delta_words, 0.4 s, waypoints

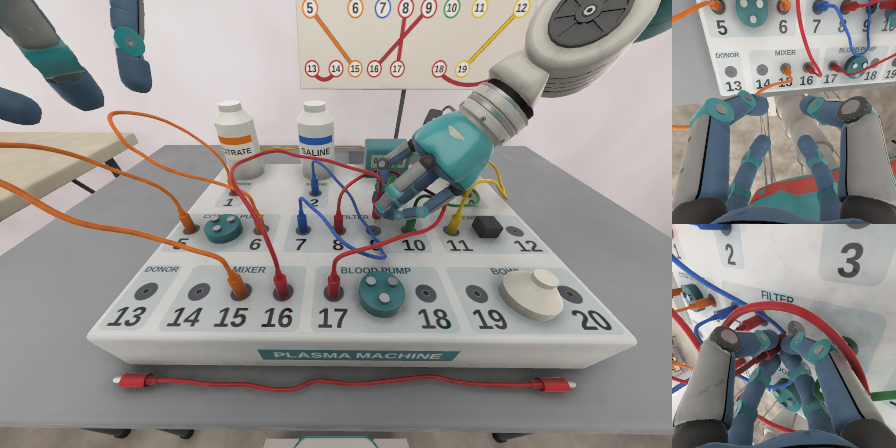R 67 178 235, -60 80 -1, 56 42 -72, 6, tips 0 -16 121, 6 0 123, 0 4 122, -13 0 121. L -145 23 145, 20 98 -2, 70 -12 70, 40, tips 0 27 123, 26 0 123, 0 -26 123, -27 0 123. Base. Head 0 41. Camera 1052, 0 66 75, 100 0 0

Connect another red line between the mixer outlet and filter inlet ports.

R left 2 up 1 near 1 tipaway 0 close 6t500509495i478500485m500481487r515500491 L right 0t500500500i500500500m500500500r500500500 B500500500
